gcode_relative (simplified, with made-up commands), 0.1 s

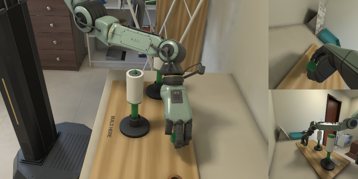R 675 -389 875, 0 0 -100, 22 -98 0, 40, tips 19 26 149, 31 85 150, 8 86 150, -13 49 71. Camera 638 -983 1448, -14 81 -57, 98 18 0

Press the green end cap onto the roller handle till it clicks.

G91 G1 X-4.2 Y1.3 Z20.1 A0.0 B0.0 C0.8 S25.0
